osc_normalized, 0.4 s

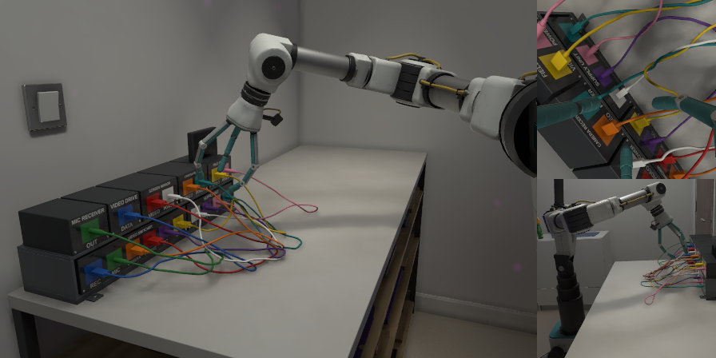R 677 -306 147, 48 -5 -88, -34 91 -24, 72, tips 0 -42 199, 36 21 199, -37 21 199. Base. Camera 199 548 393, 37 -89 -25, -93 -38 -1

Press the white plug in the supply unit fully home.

[-0.003, -0.011, -0.007, -0.001, -0.013, -0.007, 0.17, 0.000, 0.000, 0.000, 0.000, 0.000, 0.000, 0.000, 0.000, 0.000, 0.000, 0.000, 0.000]
